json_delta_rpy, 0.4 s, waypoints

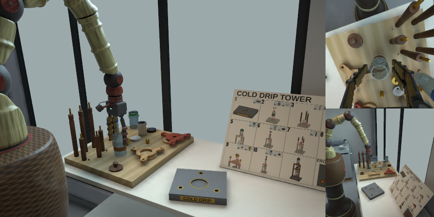R 516 91 910, 0 0 -100, 1 100 0, 80. Base. Camera -122 -916 1403, 64 71 -29, 73 -68 -4

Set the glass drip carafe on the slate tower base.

{"arm": {"position": {"x": -0.5, "y": -0.4, "z": -8.6}, "rotation": {"roll": 0.2, "pitch": -0.2, "yaw": 0.0}, "grip": 0.37}, "base": {"forward": 0.2, "left": 0.0, "turn_left": 0.0}}
